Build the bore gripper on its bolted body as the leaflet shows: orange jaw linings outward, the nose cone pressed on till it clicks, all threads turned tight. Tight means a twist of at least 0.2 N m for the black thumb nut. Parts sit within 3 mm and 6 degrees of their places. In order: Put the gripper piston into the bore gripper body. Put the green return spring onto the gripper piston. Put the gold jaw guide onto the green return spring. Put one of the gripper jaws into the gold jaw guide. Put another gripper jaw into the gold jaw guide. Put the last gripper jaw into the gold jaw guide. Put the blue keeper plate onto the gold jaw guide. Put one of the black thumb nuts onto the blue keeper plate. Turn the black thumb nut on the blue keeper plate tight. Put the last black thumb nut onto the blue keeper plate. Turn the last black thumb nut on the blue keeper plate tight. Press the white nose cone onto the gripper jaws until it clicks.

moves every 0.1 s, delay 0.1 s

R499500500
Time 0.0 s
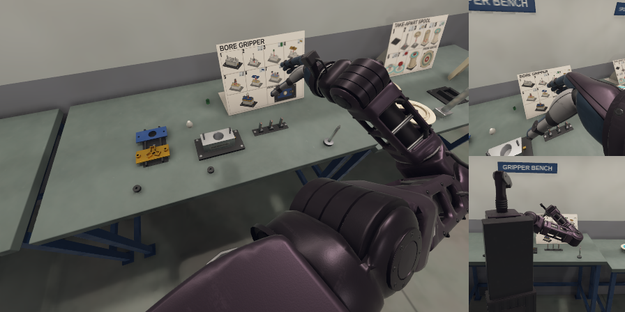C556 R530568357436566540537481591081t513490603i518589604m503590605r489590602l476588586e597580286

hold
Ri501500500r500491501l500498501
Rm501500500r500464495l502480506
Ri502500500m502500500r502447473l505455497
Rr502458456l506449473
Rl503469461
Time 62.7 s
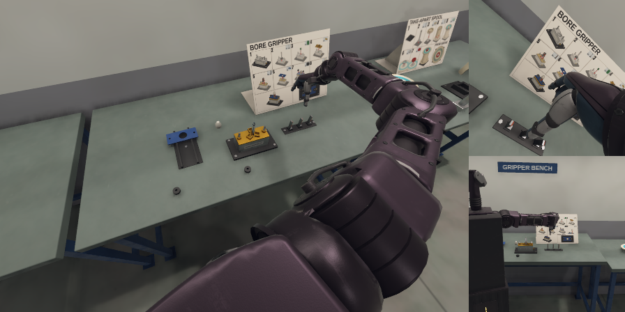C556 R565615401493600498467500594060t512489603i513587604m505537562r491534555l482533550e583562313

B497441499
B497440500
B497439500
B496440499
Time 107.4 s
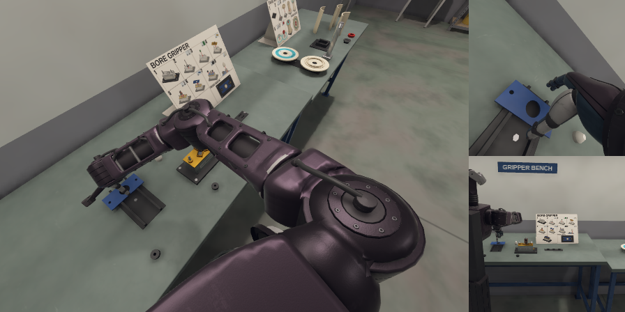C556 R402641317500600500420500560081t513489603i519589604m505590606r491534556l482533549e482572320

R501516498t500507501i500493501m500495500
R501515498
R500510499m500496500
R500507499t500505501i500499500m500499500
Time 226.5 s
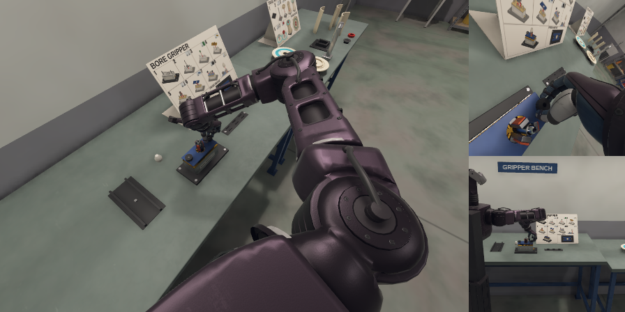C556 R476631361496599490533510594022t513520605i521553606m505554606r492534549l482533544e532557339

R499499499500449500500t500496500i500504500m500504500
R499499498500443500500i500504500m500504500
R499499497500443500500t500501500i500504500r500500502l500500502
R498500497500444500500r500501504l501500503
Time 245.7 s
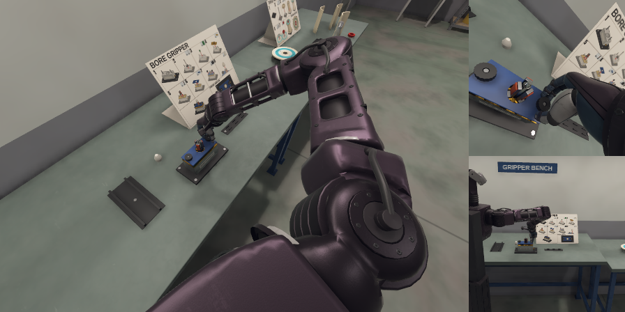C556 R476631361509599493424511564029t513517605i521559606m505559605r492534550l482534544e546551338

R499499499500466500500i499501500e499497500
R499499499500467500500r500500502l500500501e505513500
R499499499500466500500l500500501e507525498
R500499498500464501500r500500502l500500501e505530498
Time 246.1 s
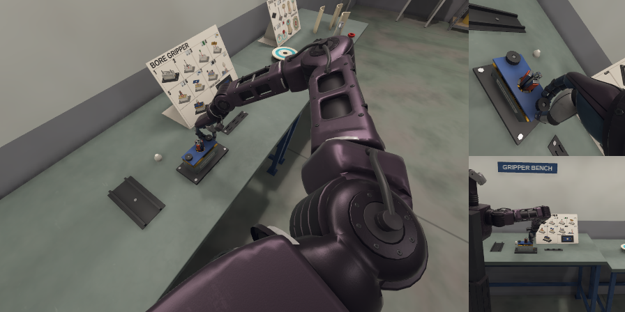C556 R476631361511599498403511520029t513518605i520560606m505560605r492534553l482533547e547550338

R499499497500467501500t500506500i500494500m500495500r500500502l500500503
R499499497500477501500
R499499498500494500500i500493500m500495500
R500500499501517499500t500500499i500493500m500495500
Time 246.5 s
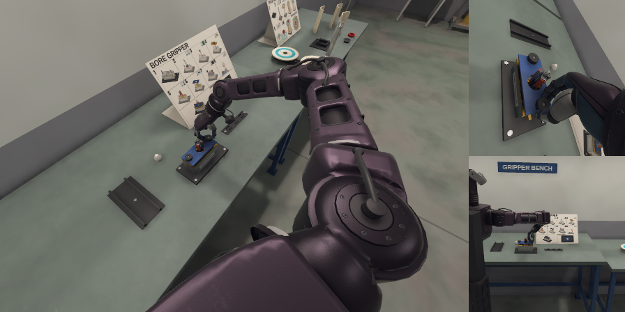C556 R476631361510600501402510481023t513520605i520556606m505556605r492534555l482533549e547559337

R500500500501535499500i500498499m500495500
R501500500500540500500t501507499i499496499m500498499e510492498
R501500499500540501500t502514498i499494498m500497498r500500498l500500499e510504497
R501500499500540500500t502519495i499491497m500494496l501500498
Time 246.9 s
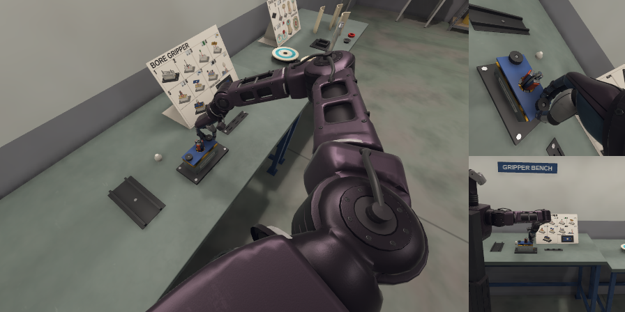C556 R476631361511599497404511527022t512520605i520554606m505554606r492534555l482533550e550556337

R500500500500545500500m500492497r500500497
R500500500500551500500t503516496l501500498
R500499500501555500500i498491497r500500498l500500498
R501500500501557500500m499491497r500500498l500500498
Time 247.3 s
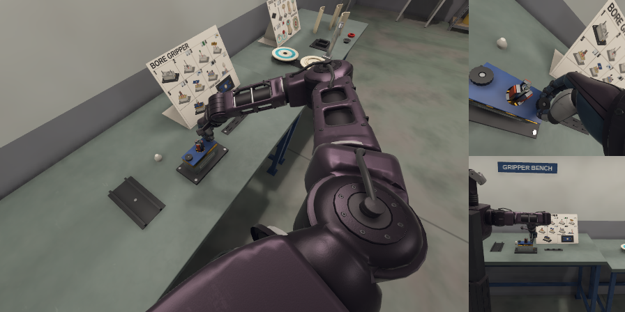C556 R476632361506599491443511581020t512522604i521553606m506555605r492534552l483533547e550560336

R501500500500558500500e469502506
R501500499500558500500r499500498l500500498e458487508
R501499499501544499500e464484506
R500499499501521499500t504517495m500493497r500500498l500501498
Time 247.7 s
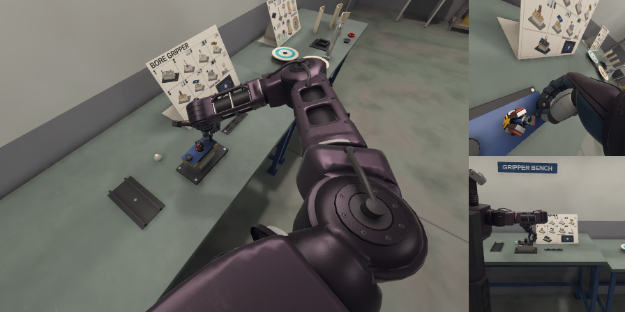C556 R476631361497599490519511598020t512521605i521553605m505554605r492534550l482533545e538560339

hold
hold
R500499499500504500500t502512497i498494498m500495498r500501499e497497500
Rt500504500i500498500m500499500r499500500e493489501
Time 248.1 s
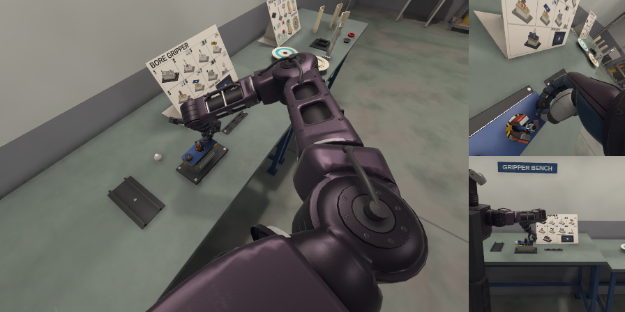C556 R476631362497599490529510595020t513521605i521553605m505554605r492534548l482534544e533558339

R499499499500485500500t499499500i500501500m500501500r500500501e502482501
R499499499500463500500t500497500i500503500m500504500
R499499499500452500500t500496500i500505500m500505500
R500500498500449500500
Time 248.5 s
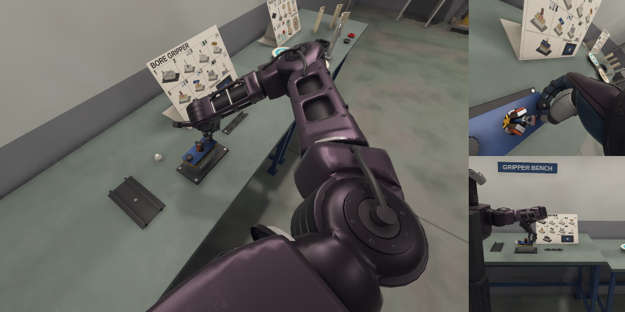C556 R476631362500599490499510599025t512518605i521555605m505557605r492534549l482534544e536554339

R499500498500448500500t500499500i500504500r500500502l500500501
R498499498500449500500t500501500r500500503l500498502
R498499498500453500500r500500503l500499504
R499499497500457500500r500500503
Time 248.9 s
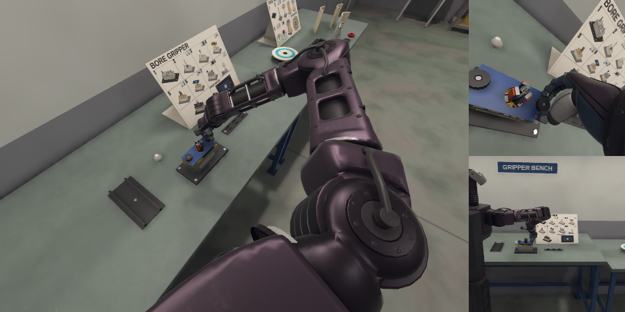C556 R476632361508599492433511573030t512517605i521560606m505560606r492534551l482533545e546552338

R499499498500466501500t500508500i499494500m500494500r500500504l500500504
R499499500500478501500l500500503
R499499500500497500500t500507500i500494500m500494500
R500500499500518500500t500502499i500494500
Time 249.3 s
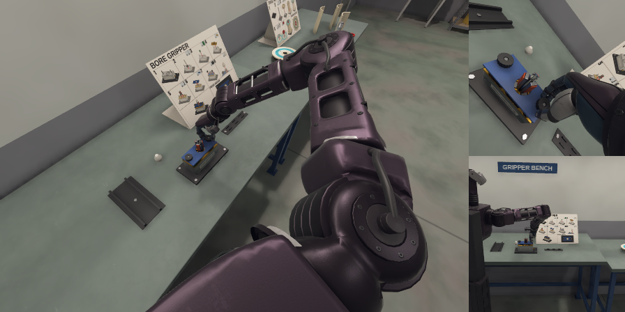C556 R476632361510599495409511540022t513521606i520555606m505555606r492534555l482532550e546549338

R500500499500533500500t500511497i500496499m500496498
R501499500500542500500t503522493i498492497m500491496r500500498l500501498
R501499500501548500500t505532487i497487494m500486493l501500498
R500499500501551500500t505534485i497484493m500484492r500500497l501500498e490525501
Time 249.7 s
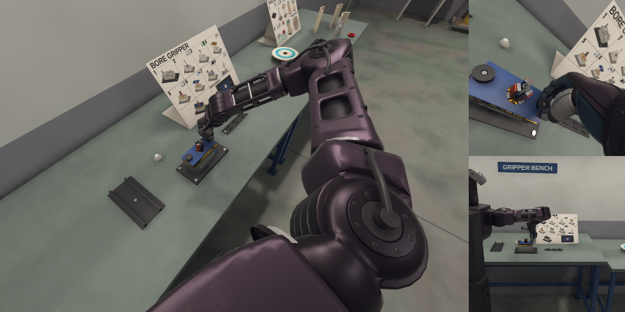C556 R476632361506599491439511578019t512523605i520554606m505555606r492534554l482533549e547552337

R500499500500551500500i498484494l501500498
R501499500500551500500m499485493r499500498e472503504
R500499499500550500500t505533485r499500498l500500498e461486505
R500499500501534500500e470485503
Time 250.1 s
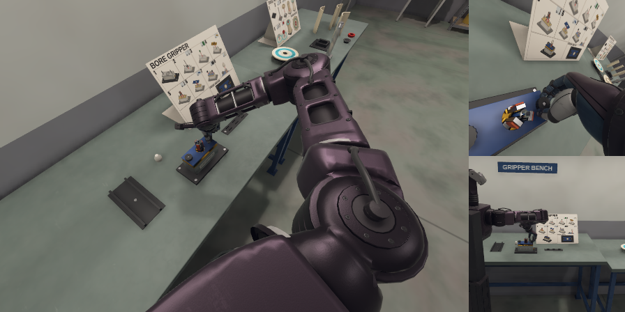C556 R476632361499599489508511599018t512523605i521553605m506554605r492534552l483533547e539558339

R500498500500515499500t506533486r500500498l500500498
hold
R500499500500500500500t507533485r500501498l500501498
hold
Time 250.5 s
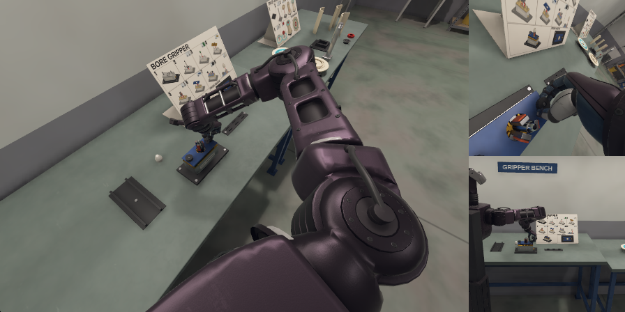C556 R476633361497599490530511595018t511523605i521553605m506554605r492534550l482533545e532555339

hold
R500499500500504500500t506529488i497488495m498487494r500501499
R500499500500503500500t502513497i498495499m499494498r500500499e496495500
R499499500500482500500t499499500i500501500m501501500r500500501e506487501
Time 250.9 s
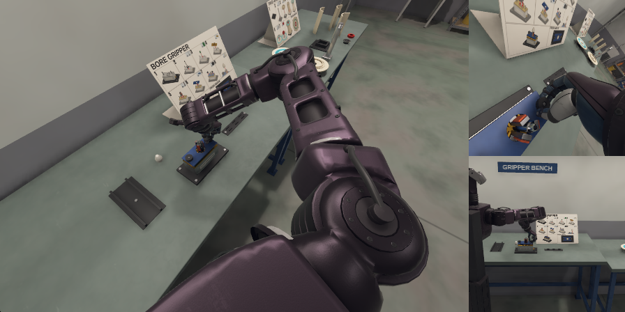C556 R476633361496599491532510594018t513523605i521553605m505554605r492535548l482534543e531556340

R498499500499458500500t499497500i501502500m501503500r500499501
R499499499499445500500t500496500i501505500m501505500
R499499498500442500500t500495499i500507500m500507500r500500502l500500502
R499500498500441500500t500497499i499504500m500504500r500499502l500499503e531500496
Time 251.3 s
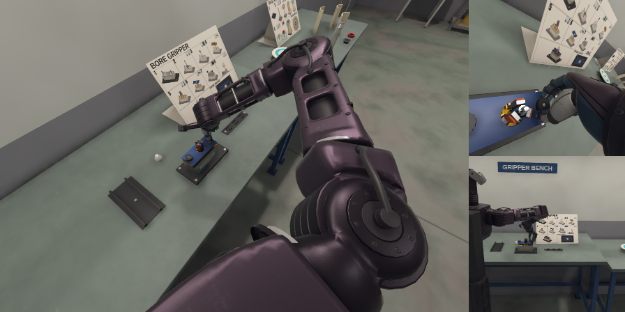C556 R476632362503599490474511596027t512518605i522557605m506558605r492534549l482534543e538551339

R498499497500445500500t501509499i498495500m499495500r500500506l500499506e523501496
R499499498500461501500t501507500i499495500m499495500
R499499499i499495500m500495500e507502499
R499500499500515501500t500499500i500499500m500495500
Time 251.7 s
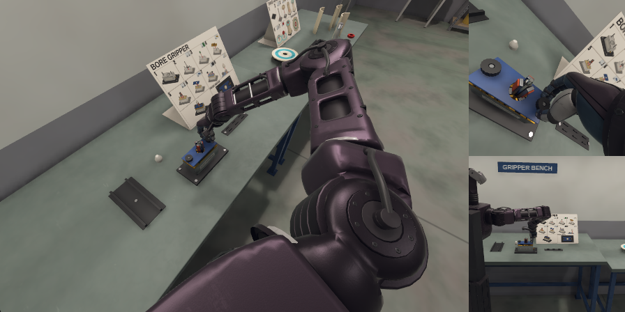C556 R476633361509599494422511561023t513521605i520556605m505556605r492534555l482533549e547552338

R500500500500542500500m500495500
R501499500500555500500t500507498i500497499m500498499
R501500499500557500500t502520494i499491497m500493496r500500498l501500499e475508504
R501500499501558500500t504530489i498486496m499488494l501500498e467504504
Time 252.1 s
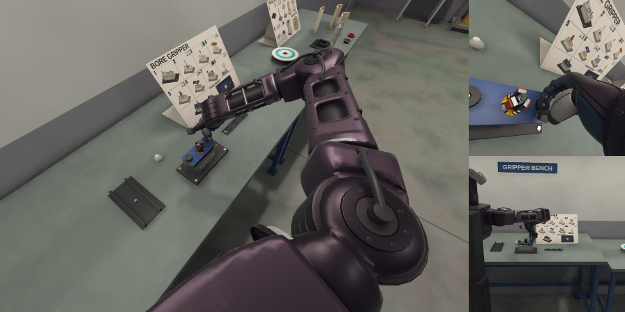C556 R476632361503599489468511594022t512521604i520555605m505555606r492534555l482533550e545556338

R500499499501555500500t505532487i497485495m499486493r500500497e462495504
R500499499501535500500l501500498e471490503
R500499500500514499500t506530487i497485494r500500498l500500498
Rm500486494r500500498l500500498
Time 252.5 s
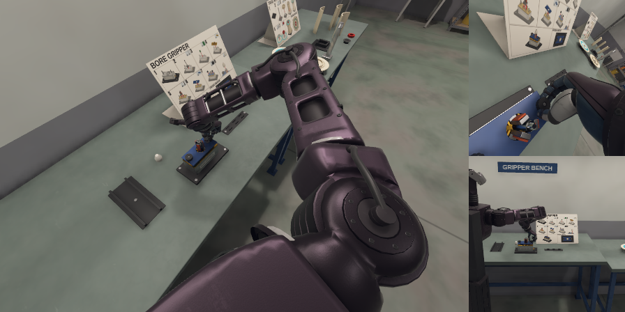C556 R477631362496599491529510595018t510523604i520553605m505554605r492534552l483533547e532553340

Rt507531487r500500498l500500498
R500499499t505524492i499489496m500490496
R500499499500504500500t501509498i500496499m499497499r500500501l500500501
R500499499500503500500t499499500i500501500m499501500e497496501
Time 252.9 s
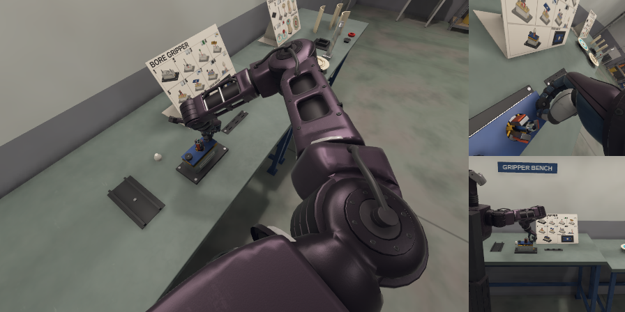C556 R476631361497599490530511595019t511522604i520553605m505554605r492534550l482533545e531553340

R499499499500482500500t500497500i499503500m500503500e509493500
R498499499500458500500t500496500i499505500m500505500
R499500498500445500500
R500500498500442500500m500502500e537505496
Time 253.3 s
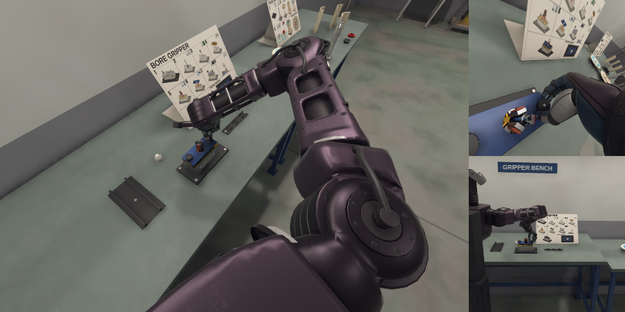C556 R476631362500599489495511599027t511518605i520557605m505558605r492534552l482533547e535552339

R499499498500442500500t501499500i500502500r500500501l500500501
R499499498500445501500t502507500i500496500m501495500r500500504l500500503
R498499498501462501500
R498499499501484501500m500495500
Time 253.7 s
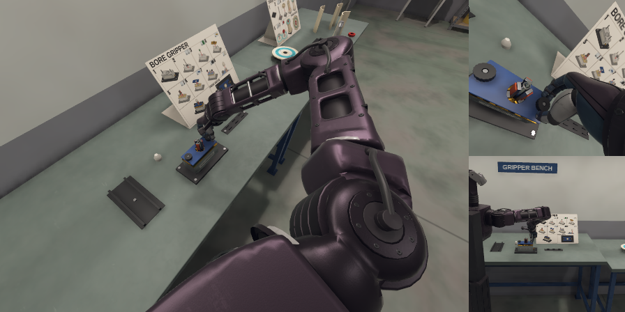C556 R476631361508599493425511566024t512520605i520557605m505557605r492534554l482533549e546551338

R499499499500515500500t501500500i500495500m499500500
R500500499499542500500t501508498i500498499m500497499
R501500500500556500500t502520494i499493498m500492497r500500498l500500499
R501499500501558500500t503529489i498488496m500486494l501500498
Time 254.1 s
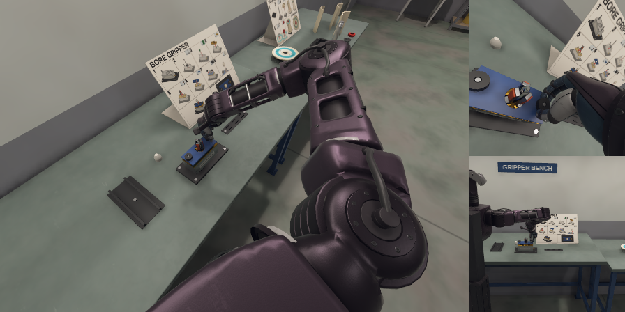C556 R476631361506599490450511586021t512522605i520555605m505555605r492534555l482533550e546552338

R501499500501558500500t504531487i498486495m499485493r500500497e467501505
R501499500500553500500i498485495m499485493l501500498e461490504
R501499500501534499500r500500498l500500498
R500499500501513499500r500500498l500500498
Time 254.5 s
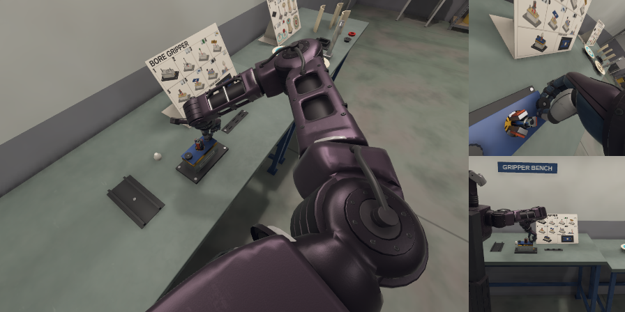C556 R476630361497599490524511596018t512523604i521553605m504554605r492534552l483533547e534553339

R501498499500503500500t505531487i497487495r500500498l500500498
hold
Rr500500498l500501498
Rt503524491i498490496m500489495
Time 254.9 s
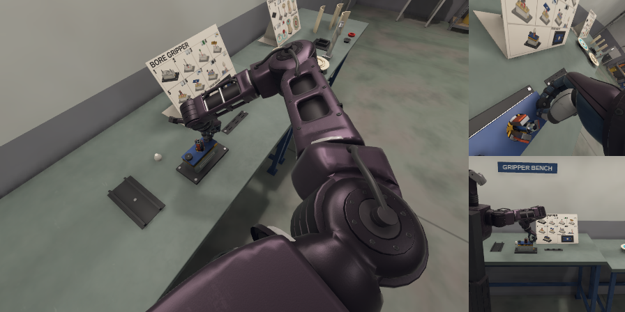C556 R476631361496599490530511595018t512523605i520553605m504554605r492534550l482533545e531553339

R500499499500503500500t501509498i500496499m500496499r499500500l500500501e496495501
Rt500499500i500501500m500501500r500500501e494494501
R500499500500483499500t500497500i500503500m500503500
R499499499500458500500t500496500i500505500m500505500
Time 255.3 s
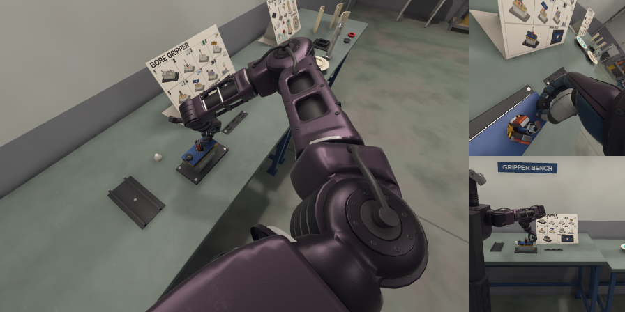C556 R476631361496599490530511595022t512521605i520555605m504555605r492534550l482533545e530552339

R499499498500445500500t500496499i500505500m500506500r500500502l500500501e538500497
R499499498500442500500t500498499m501503500r500500503
R499499498500442500500t501500500r500500503l500500501e532503495
R498499497500446500500t500506500i500496500m501496500r500500504l500499504
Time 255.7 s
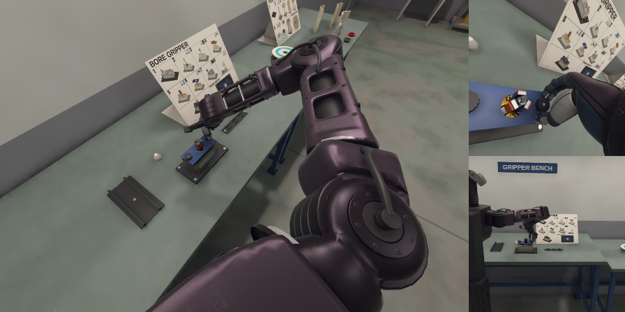C556 R476630361505599490455511589031t512517604i520560605m505560605r492534552l482533546e542551338

R499500498500461501500t500505500m500495500e514501497
R499499499500482501500t500505500i500496500m500495500
R500499499500512501500t500499500i500496500m500495500
R500500500500540500500i500496500m501500500
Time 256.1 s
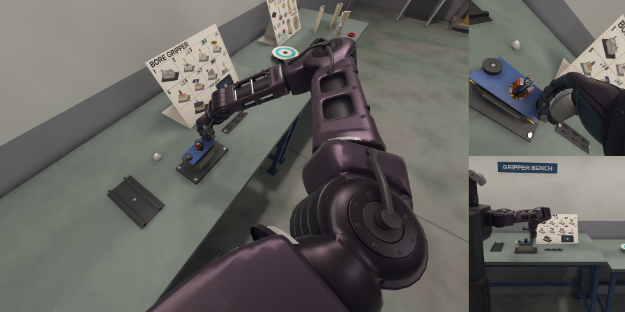C556 R476630361509599493422511562023t513520605i520556605m505556605r492534556l482532550e548551337

R500500500500555500500t500504499i500499500m500498499
R501499500501558500500t501517496i499494498m499493497r500500498l501501498
R501499499501558500500t503528491i498488496m499487495e467501505
R501499499501555500500t505531488i497486495m499485494r500500497e458488505
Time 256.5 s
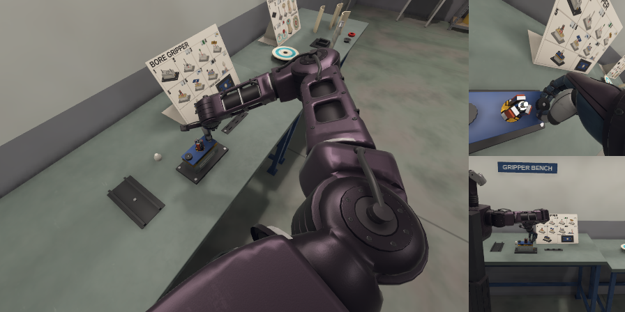C556 R476630361501599489486511598021t511521604i520554605m505555605r492534555l482533549e543556338

R500499499501537499500i497485494m499485493l500500498
R500499499500515499500t506530487i497485494m499485493r500500498
Rr500500498l500500498
Rr500500498l500500498
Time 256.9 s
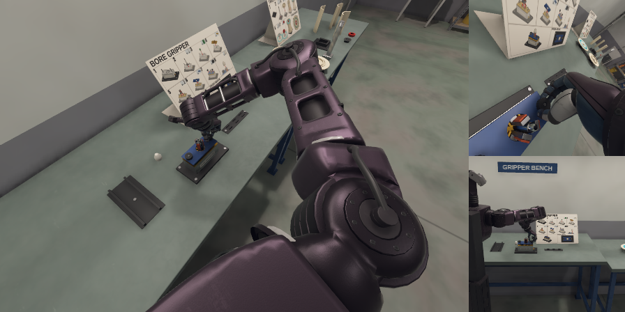C556 R477630361497599490529511595018t510523604i519553605m504554605r492534552l482533547e532553339

Rt505525491i499488496m501488495
R501499499500503500500t502510498i500495499m501495499r500500501l500500501e496494501
R501499499500504500500t500499500i500501500m500501500e495494500
R500499499500485500500t500497500i499503500m499503500e508495500
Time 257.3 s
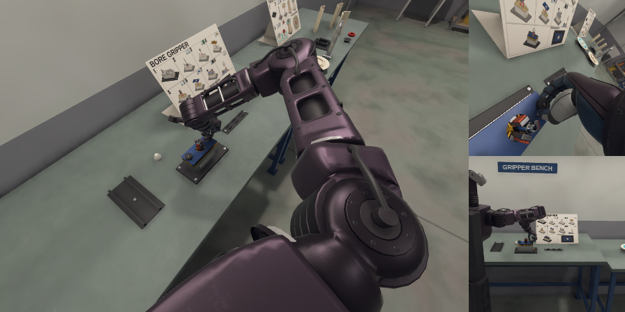C556 R476631361496599490532511594020t511521605i521554605m505554605r492533551l482533546e531553339

R499499499500460500500t500496500i499505500m499505500
R499499499500446500500
R499500498500443500500m500502500e536503496
R498499498500442500500t501500500i500501500r500500501l500500501
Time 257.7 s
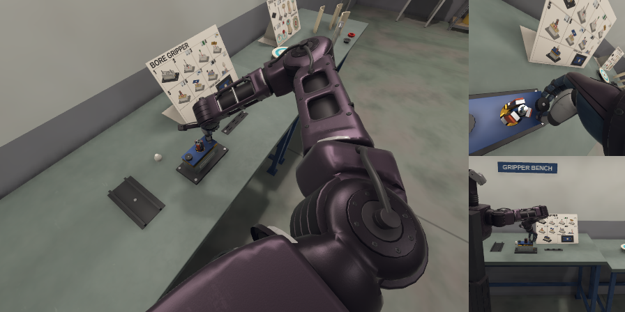C556 R476631362503599489476511596029t511517605i520558605m504559605r492533552l482533547e538551339

R498499497500444501500t502507500i500496500m502495500r499500503l500500503
R498498498501459501500
R498498499501480501500t501506500i500495500m501495500
R499499499500512500500t501504499i500498500m500498499e503508500
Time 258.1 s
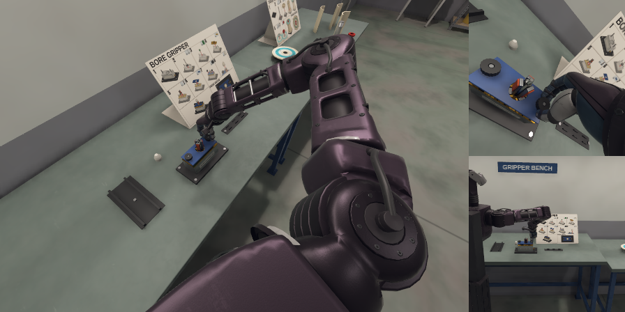C556 R476631361509599494421511561023t512521605i520556605m506556606r491533555l482533549e547550337

R500500499500540500500t501517495i499493498m499494497r500501499l500500499
R501499500500555501500t503528490i499488496m499488495r500500497l500500498
R500499500501559501500t505531487i498486495m499485494l501500498e477509504
R501499501501558500500r500500498l501501498e466500505
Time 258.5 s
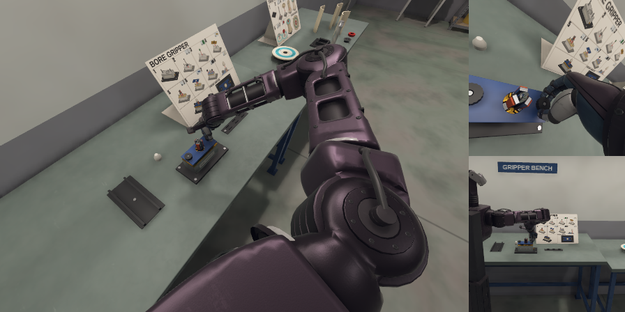C556 R476630361503599489466511594019t510524604i521554605m505555605r491534553l482533548e545554338

R501499500500555499500t508530487i497485495m500484493r500500498l501501498e459490505
R501498500500536499500i497486495r500500498
R501498500501516499500t510530487r500500498l500500498
Rt513531487r500500498
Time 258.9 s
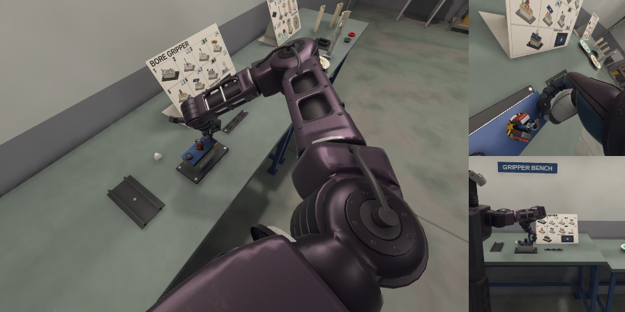C556 R477630361497599490528511595017t506524604i521552605m506555605r491534551l482534546e533552339

hold
Rt512526490i498490496m498487494r500500498l500500499e500497500
Rt504510498i499496499m499495499r500501500
R501499499t499499500i500501500m500501500r500500501l500500501e498494501
